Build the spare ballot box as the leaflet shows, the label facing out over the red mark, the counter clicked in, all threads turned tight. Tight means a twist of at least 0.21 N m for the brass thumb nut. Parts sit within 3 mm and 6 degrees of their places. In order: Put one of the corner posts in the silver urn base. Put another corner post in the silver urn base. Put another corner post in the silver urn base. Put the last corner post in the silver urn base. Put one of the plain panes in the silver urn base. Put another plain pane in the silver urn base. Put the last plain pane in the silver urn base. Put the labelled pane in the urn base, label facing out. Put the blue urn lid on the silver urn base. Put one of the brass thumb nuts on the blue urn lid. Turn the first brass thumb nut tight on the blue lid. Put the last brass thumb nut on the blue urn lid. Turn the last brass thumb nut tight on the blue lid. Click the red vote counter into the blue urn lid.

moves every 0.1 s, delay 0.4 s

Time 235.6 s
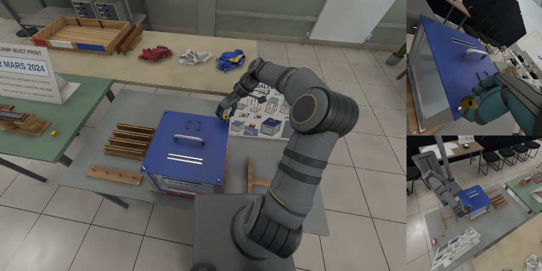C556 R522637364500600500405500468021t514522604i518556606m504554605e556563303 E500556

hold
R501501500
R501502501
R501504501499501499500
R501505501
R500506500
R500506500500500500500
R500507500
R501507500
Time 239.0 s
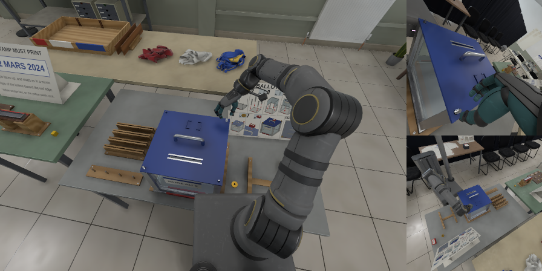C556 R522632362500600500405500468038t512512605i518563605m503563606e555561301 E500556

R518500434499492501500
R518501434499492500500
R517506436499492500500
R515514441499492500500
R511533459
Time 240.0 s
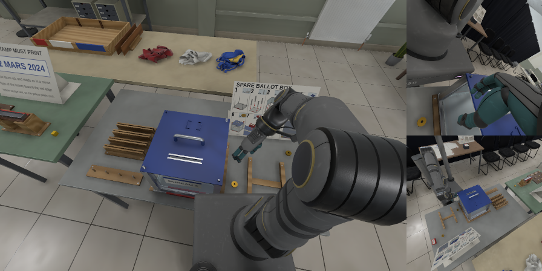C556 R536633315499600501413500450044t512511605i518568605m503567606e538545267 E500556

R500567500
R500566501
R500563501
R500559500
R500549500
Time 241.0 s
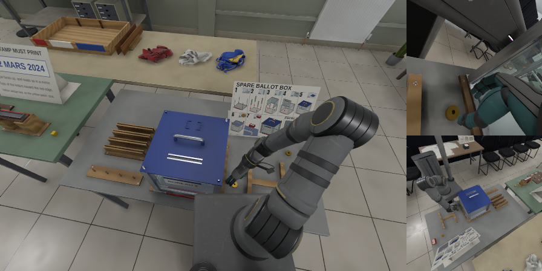C556 R536689314499600499414499449044t512511605i518568605m503567606e569569302 E500556

hold
hold
R499500501
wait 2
R500499501
hold
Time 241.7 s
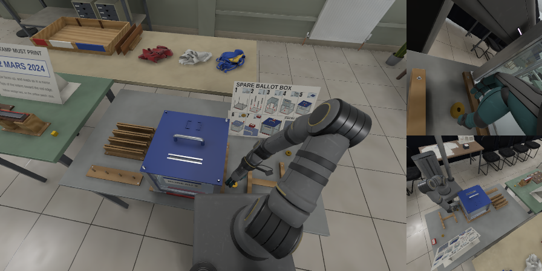C556 R536693313499600500414499449044t512511605i518568605m503567606e570573305 E500556

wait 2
R502510500
R504520501
R504526501
R502523501
R501515500
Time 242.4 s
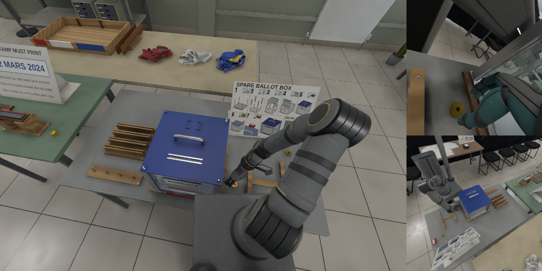C556 R535693314499600500414499449044t512511605i518568605m503567606e570573305 E500556

R500507500
hold
hold
Rt501506500i500497500m500497500
Rt501508500i500495500m500494500
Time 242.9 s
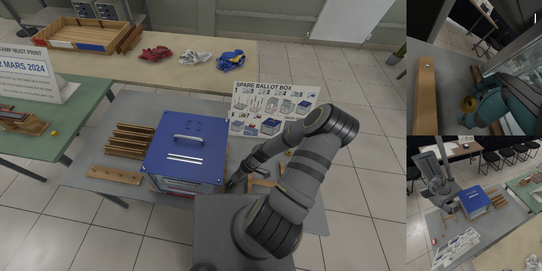C556 R537702314499600499414499449044t512511605i518568605m503567606e573581309 E500556

Ri500495500
Rt500506500i500495500m500494500
Rt500505500i500495500m500494500
Rt500505500i500495500m500494500
Rt500506500i500495500m500494500
Rt500501500i500494500m500499500
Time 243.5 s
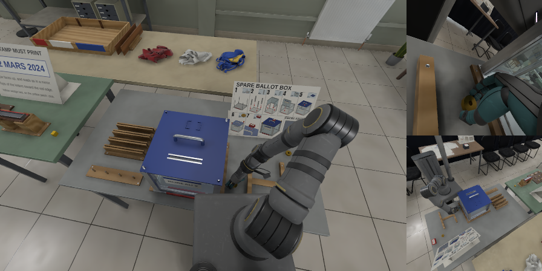C556 R536702314499600499414499449032t513518605i518563605m503562606e573581309 E500556

Rt500506498i500496499m500497499
Rt501516495i499491497m500495497
Rt502524492i499488496m500493497
Rt502518494i499490497m500494498
hold
Rt501517495i500489497
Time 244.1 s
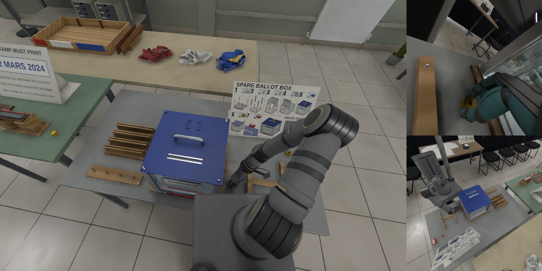C556 R536702314499600499414499449024t513521605i518557606m503556606e573581309 E500556

Rt501516495
hold
hold
Rt502516495
hold
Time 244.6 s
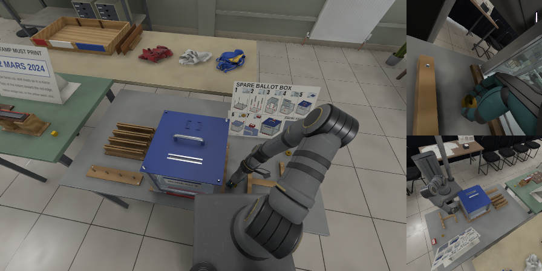C556 R536702314499600499414499449021t513523604i517558605m503556605e573581309 E500556

hold
Rt501516495
hold
hold
hold
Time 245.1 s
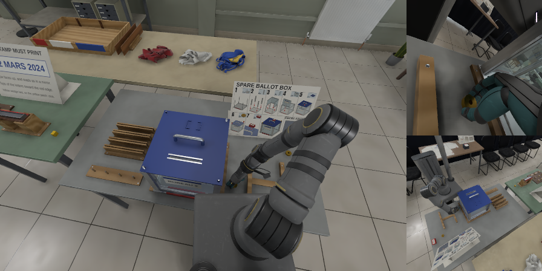C556 R536702314499600499414499449021t513523604i518558605m503556605e573581309 E500556

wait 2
R500491500
R500482500
R500473500
R501469500
R501471500
R501477500
R500487500500500500500
hold
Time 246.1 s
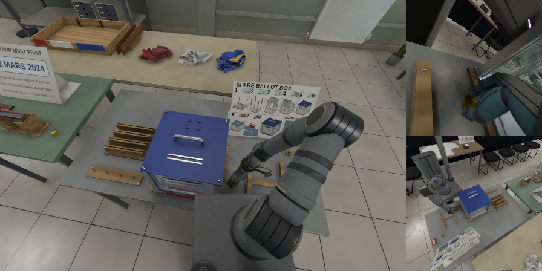C556 R536697314500600500414499449021t513523604i518558605m503556605e572577307 E500556

hold
hold
R500488500
R500475500
R501459501
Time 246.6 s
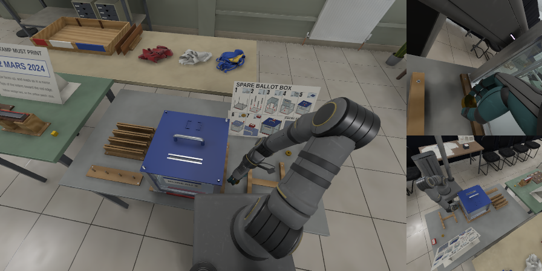C556 R537688314500600500414500449021t513523604i518558605m503556605e570569302 E500556

R501449500
R501442501
R500438500
R500437500
R500437500
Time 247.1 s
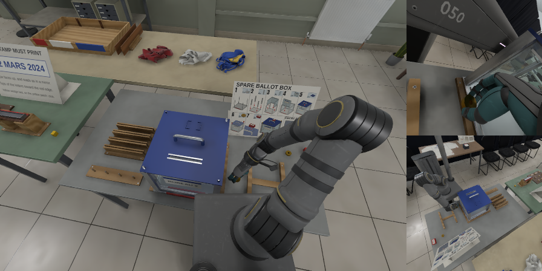C556 R537679314500600500414500449021t513523604i518558605m503556605e567564297 E500556

R500437501
R500437502
R500438507
R498442514498501501500
R494455530499503501500
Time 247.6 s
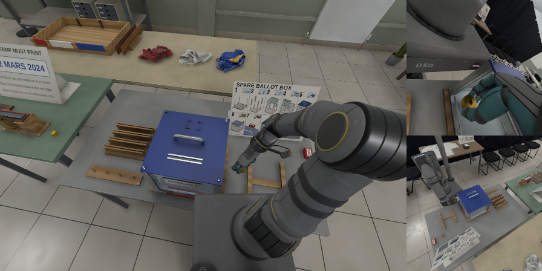C556 R537652314500600500414500449021t513523604i518558605m503556605e552549279 E500556

R490471545499505500500
R487486557500507500500
R486494562500507500500
R486498563500507501500
R486500563500507500500
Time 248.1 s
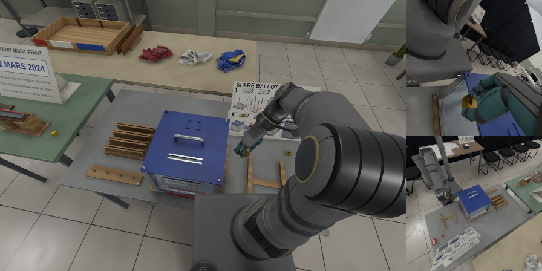C556 R535627320500600500413500451021t513523604i518558605m503556605e540545268 E500556

R486501563501508500500
R486502561501508500500
R488509552501507500500
R491518540501505500500
R495524524
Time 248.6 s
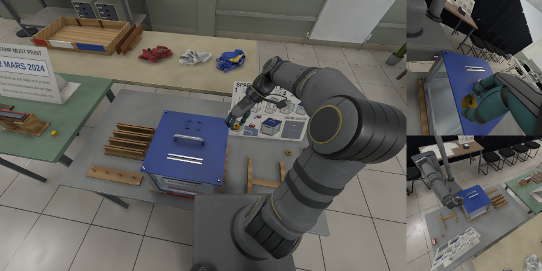C556 R529625346500600498408499460021t513523604i518558605m503556605e553551285 E500556

R498524511
R500517503
hold
hold
hold
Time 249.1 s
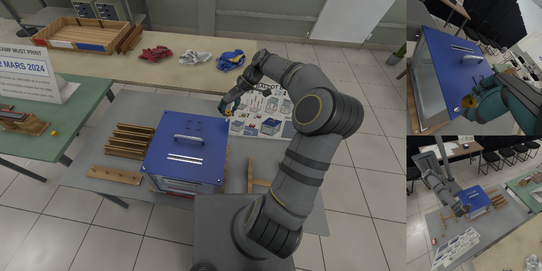C556 R524631364500600499406500467021t513523604i518558605m503556605e556562301 E500556

hold
R500503499
R499507499501501500500
R499509499
R500507500
R500504500
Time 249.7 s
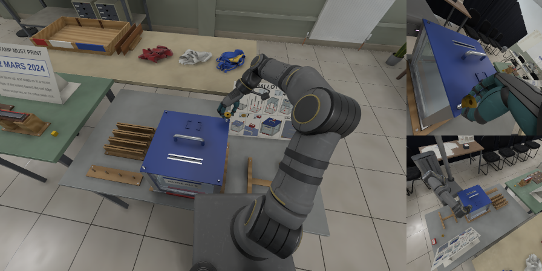C556 R524634365500600499406500467021t513523604i518558605m503556605e557563303 E500556

R500502500
R500502500
R500503500
R501504500
R500504500
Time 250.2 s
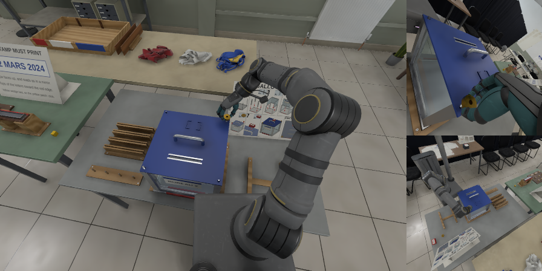C556 R524637364500600500405500468021t513523604i518558605m503556605e557564303 E500556

hold
hold
hold
hold
hold
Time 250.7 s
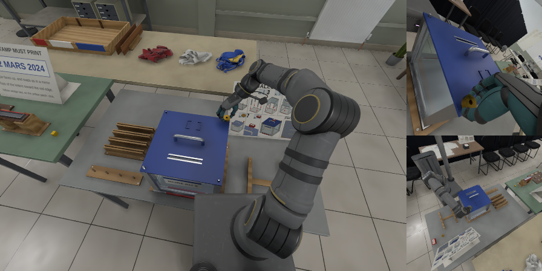C556 R524639364500600500405500468021t513523604i518558605m503556605e557564303 E500556

hold
R500500499
hold
hold
hold
R500502500
R500505500
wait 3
R500501500500515500500
R500500500500531500500
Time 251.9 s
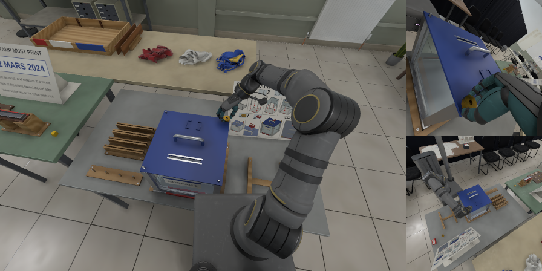C556 R524640364500600500405500468021t513523604i518557605m503555605e557564303 E500556

R500500500500549500500
R499500500500558500500
R499501500500563500500
R500501500500565500500
R500501500500564500500
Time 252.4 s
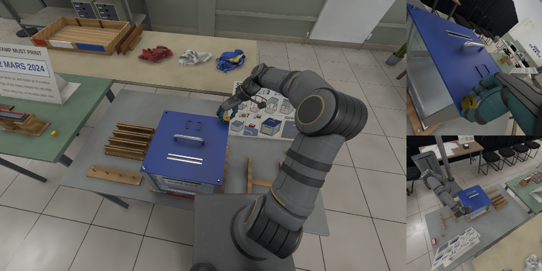C556 R523640364500600500401500489021t512522604i518557605m503555605e557562301 E500556

R500501499500562500500
R500501499500551500500
R500501499500540500500
R500501500500530500500
R500501500500527500500
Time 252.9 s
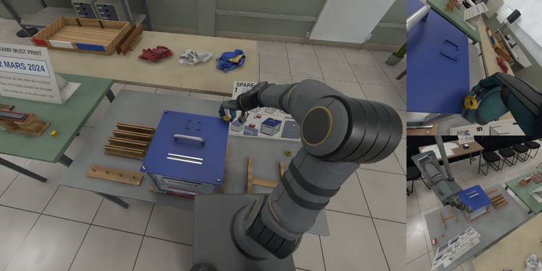C556 R524640364500600500433500574021t511522604i518556605m503555605e549550284 E500556

R500501500500526500500
R500501500500526500500e480500496
R500501500500527499500
R500501500500528499500
R500500500500529499500t505516495
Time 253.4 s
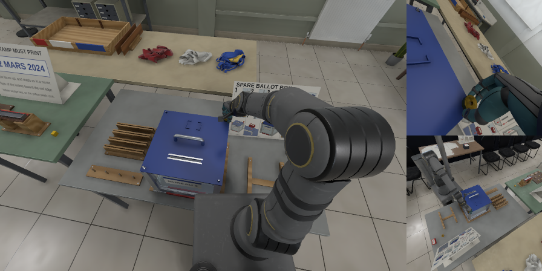C556 R524640364499600500484500599021t511522604i518557605m503555605e540547277 E500556

R500500501500532499500t507515496
R500500501500543499500t508515496
R500500501500555499500e466511517
R499500501500563499500t505516495
R499500501500565499500t502516495
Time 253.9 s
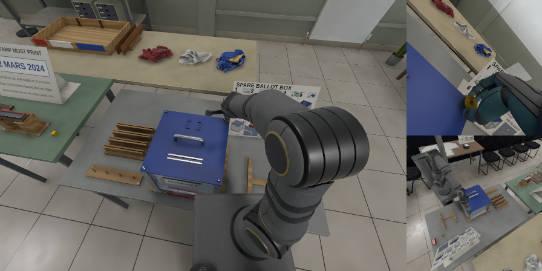C556 R523640364499600500524501597021t511523604i518557605m503556605e532547275 E500556

R499500501500565499500
R499500502500565499500
R499500502499565499500
R500500501499563499500
R500500501499557500500
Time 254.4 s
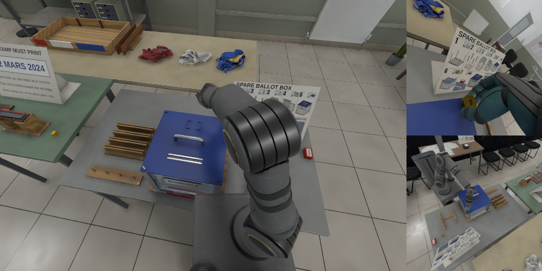C556 R524640364499600500589501546021t514523604i518557605m503555605e519552283 E500556

R500500501500546500500
R500500501500529500500
hold
hold
hold
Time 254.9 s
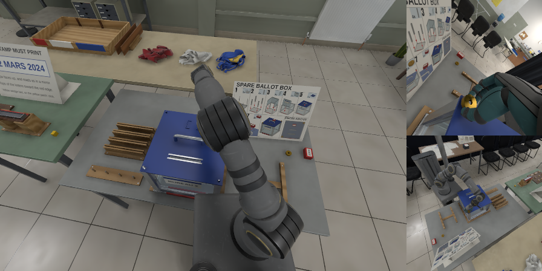C556 R523640364500600500590500456021t514523604i518557605m503555605e509566298 E500556

R501499501500499500500t501510497i499493498m500497499
R502499501500498500500t500502500i500498500m500499500
R502499501500497500500t500499500i500501500m500501500
R501499501500496500500t500499500i500501500m500501500
R501499501500493500500t500499500i500502500m500502500
R501499500500488500500t500498500i500502500m500503500
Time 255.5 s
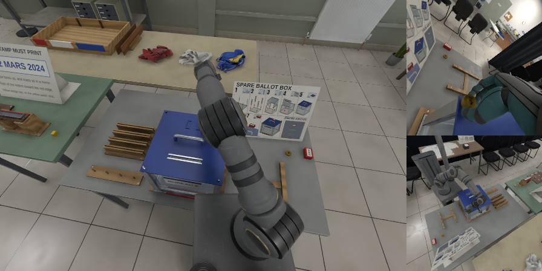C556 R523640364500600500581500441021t514523604i518558605m503555605e509570303 E500556

R501499500500476500500t500497500i500503500m500503500
R501499500500464501500i500502500
R501499500500450501500i500499500m500502500
R501499500500441500500
R500500500500436500500t499499500i500499500m501501500
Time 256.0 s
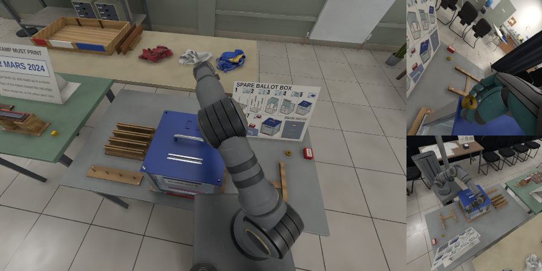C556 R524640364500600500585500448026t514520604i518561605m502558606e509569302 E500556

R500500500500434500500
R500500500500434500500
R500500499500434500500m500500499
R500500499500437500500
R500500499500440501500
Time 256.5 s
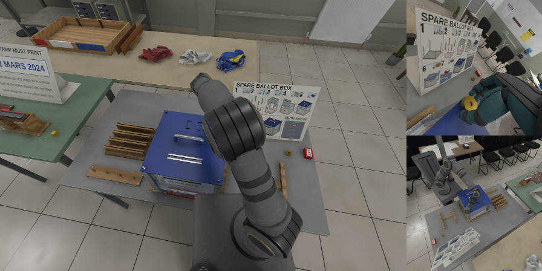C556 R524640365500600500598500518030t514518604i518561605m503561606e513557289 E500556

R501500500500450501500
R502499500500461501500
R502499501500470501500
R501499501500474501500
R501500501500474500500e518500504
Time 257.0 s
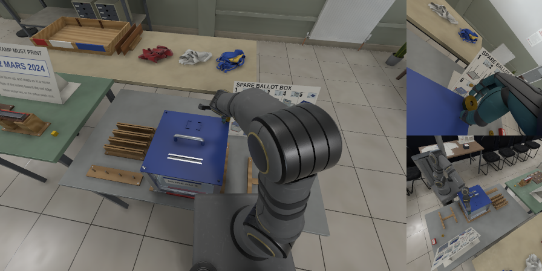C556 R523640364500600499539501592031t513518604i518561605m503561605e529548277 E500556

R501500501500473500500
R501500500500470500500
R501499501501467501500
R500499501501467501500
R500499502501461501500e522507517
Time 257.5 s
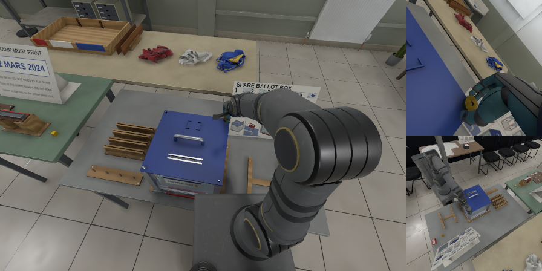C556 R523640364500600499490501599031t513518604i518561605m503561605e536547276 E500556

R500499501500450501500
R501499501500440501500
R502499501500435501500
R502501500500434500500
R502501500499433500500
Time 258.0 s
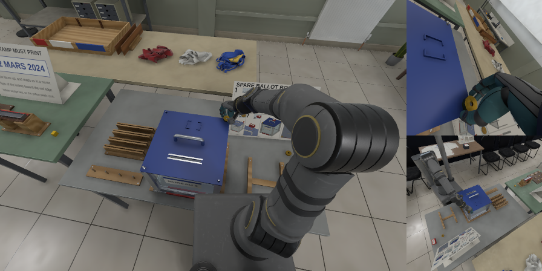C556 R523640364500600500445500584031t513518604i518561605m503561605e544548280 E500556

R501501500499433499500
R501501500499433499500
R501502500500438499500
R502502500500444499500
R501501500500458499500
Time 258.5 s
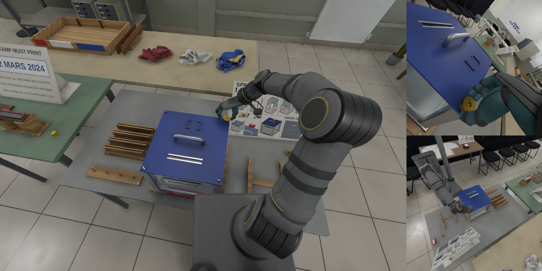C556 R523639364499600501400499504032t513517604i518561605m503561605e555558296 E500556

R501501500499476498500
hold
R501500500500498499500
hold
hold
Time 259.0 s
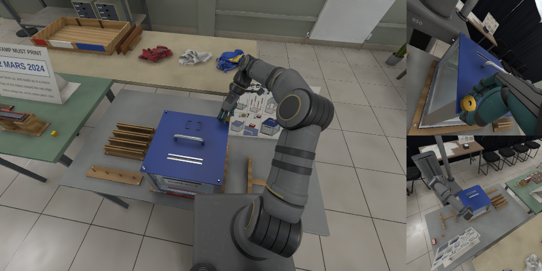C556 R523640364499600500435499424031t513517604i518561605m503561605e554572312 E500556

hold
Rt500505500i500494500m500496500
hold
Rt500505500i500494500m500496500
Rt500499500i499499499m500496500
Rt500499500m500496501
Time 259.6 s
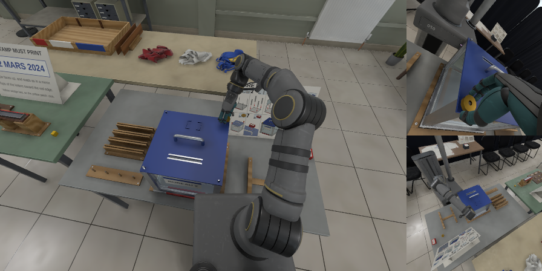C556 R523640364500600500441500419031t513517604i518561605m503561605e552574313 E500556

Rm500496501
Rt500506499i500495499m500499499
Rt501517496i500489498m500496498
R501500500t502520494i500486497m501495497
hold
R500500499500509500500i499486496m501494498
R500500499500524500500t502520494i499485495m500493498
R500500499500542500500t502521493i499484495
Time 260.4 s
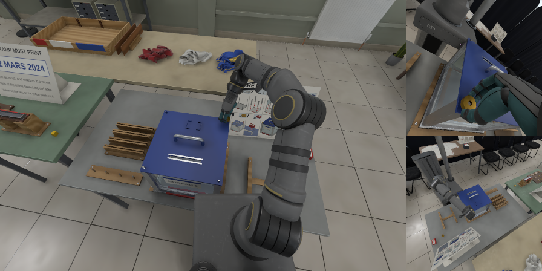C556 R523640364500600500441500419021t513522604i518557605m503555605e552574313 E500556

R500500500500556500500t503523492m500493497
R500500500500564500500t504526491i499483494
R500500500500567500500t505527490i498483494m500493497
R500500499500568500500
R500500499500568500500t506528489
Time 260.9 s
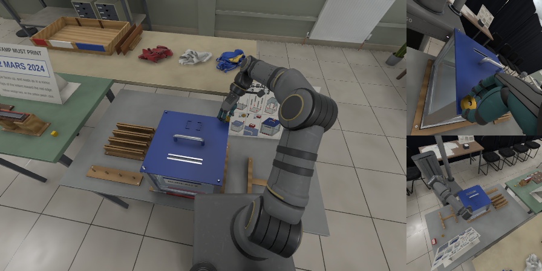C556 R523640364500600500419500442020t511522604i518555605m503554605e554570310 E500556

R499500500500568500500
R499500500500568500500
R499500500501561500500
R500500499501548500500t507527490
R500500499500536500500
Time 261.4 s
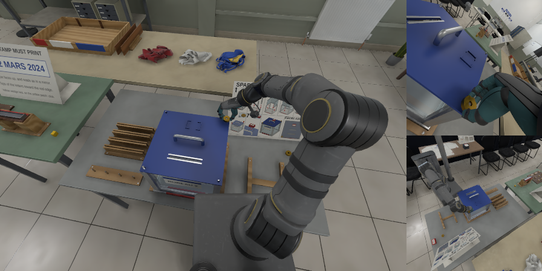C556 R523640364500600499408501538020t511522604i517555605m503553605e554555292 E500556

R499500500500529500500i500481493
R499500500500528500500
R498500500500527499500
R498500500500526500500e479499495
R498500500500525500500
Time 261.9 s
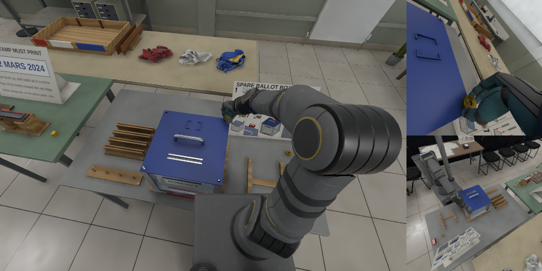C556 R524640364500600499462500593020t512522604i517556605m503554605e543547278 E500556

R498500500500526500500
R499500500500527499500
R499500501500531498500
R499500501500544498500
R499500501500557499500
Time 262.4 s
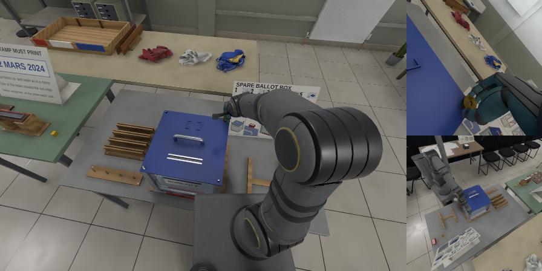C556 R523640364499600499501501600020t512523604i518556605m503554605e535547276 E500556

R499499501501566499500
R499499501501568499500
R499500502500568499500
R499500502499568499500t506526490m501494498
R500500502499568499500
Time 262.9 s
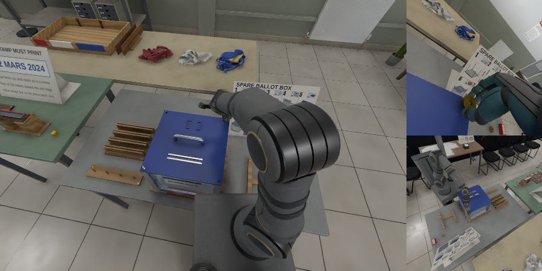C556 R524640364499600499560501580020t512522604i518556605m503554605e527548278 E500556

R500500501500566500500
R500500501500559500500
R500500501500547500500
R500500501499528500500
hold
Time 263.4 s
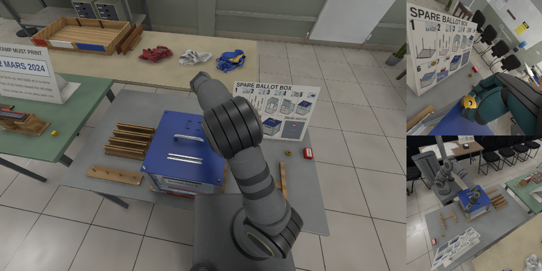C556 R524640364500600500599500489020t512522604i518556605m503554605e512560292 E500556

hold
hold
R501500501500499500500t504516495i499487496m500496499
R501500501500498500500t501503500i500498500m500499500
R501499501500497500500t500499500i500501500m500501500
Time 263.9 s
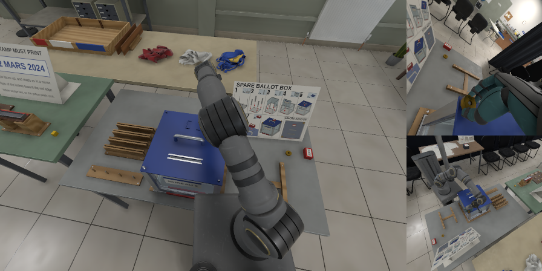C556 R524640364500600500580500441020t513522604i518556606m503554605e510570303 E500556

R500500501500496500500t500499500i500501500m500502500
R500500501500493500500t500499500i500502500m500502500
R501500501500488500500t500498500i500502500m500502500
R501499501500476500500t500496500i500504500m500505500
R501499501500463500500i500503499m501505499
R500499500500450500500t500498500i499501499m501504499
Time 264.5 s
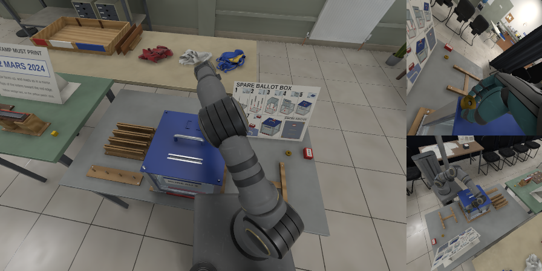C556 R523640364500600500582500443024t512520605i518558606m503556606e510570303 E500556

R500499499500441500500m500501500
R500500499500436500500
R500500500500434500500t501501500
R501500500500434500500
R501500500500434500500
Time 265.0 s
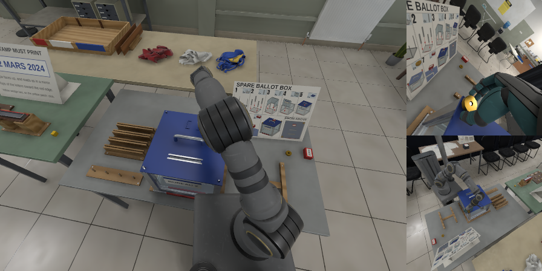C556 R524640364500600500598500480032t512517605i518562605m504562605e510563296 E500556

R501500499500436501500
R500500499499439501500
R501499500500449501500
R501499501500461500500
R502499501501470501500
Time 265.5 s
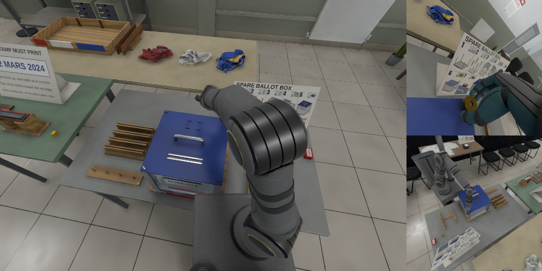C556 R523640364500600500570500571031t513518605i517562605m503562605e523550280 E500556

R502500501500474501500
R502500501500474500500e519500503
R501500501500473500500
R501499500500471500500
R500499501500469501500
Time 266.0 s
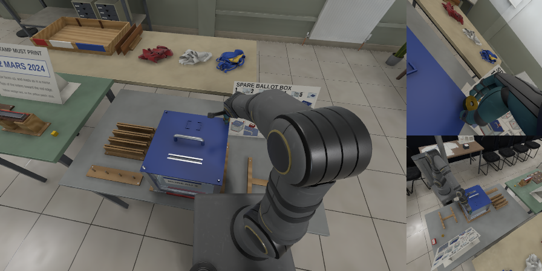C556 R523640364500600499504501600031t513518605i517562605m503562605e534547276 E500556

R500498501500469501500
R500499502500463501500
R500499501500452501500
R500500501500441501500
R501500501500435501500
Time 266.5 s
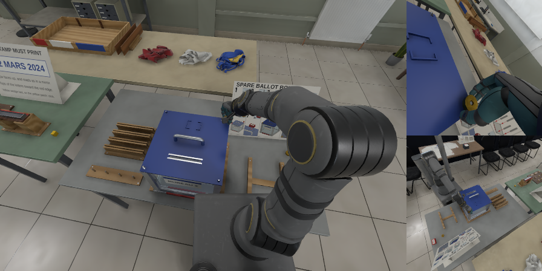C556 R523640364501600499464501593031t513518605i517562605m503562605e541547278 E500556

R502500500500434500500t499500500
R502501500500434500500
R502501500500434500500
R501501500500433500500
R501501500500436499500
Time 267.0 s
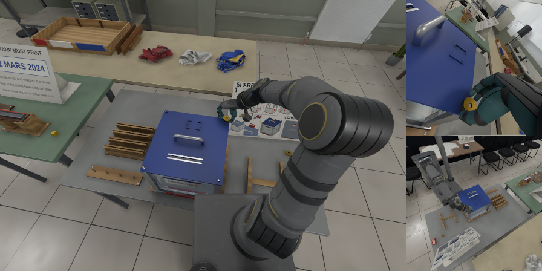C556 R523640364500600500410500544032t513517605i517562605m503562605e551552289 E500556

R501501500500443499500
R501501500499457498500
R501501500499475498500
hold
hold
